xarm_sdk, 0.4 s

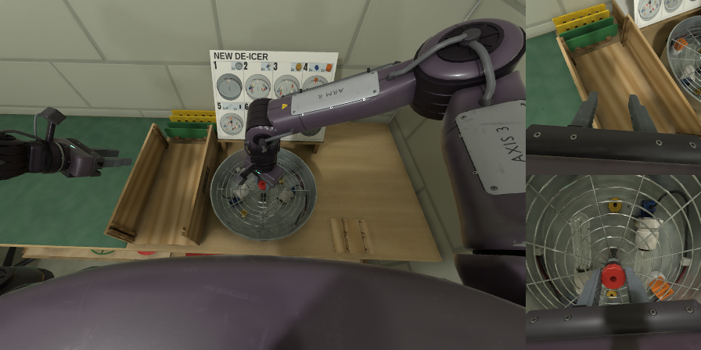R 425 12 118, 0 0 -100, 61 80 0, 32. L 425 405 250, 56 -32 -77, -50 -87 0, 43. Base. Camera 123 5 685, 51 1 -86, 3 -100 0
right.set_servo_cartesian([424.9, 11.5, 117.7, -180.0, -0.1, 142.7])
right.set_gripper_position(248)
left.set_servo_cartesian([425.2, 405.0, 250.2, -179.9, -39.9, -30.2])
left.set_gripper_position(335)
base.move(0.0, 0.0, 0.0)

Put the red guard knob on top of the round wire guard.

right.set_servo_cartesian([424.8, 11.4, 110.3, -180.1, 0.2, 142.7])
right.set_gripper_position(0)
left.set_servo_cartesian([425.1, 405.5, 250.1, -179.9, -39.9, -30.2])
base.move(-0.1, -0.1, 0.0)
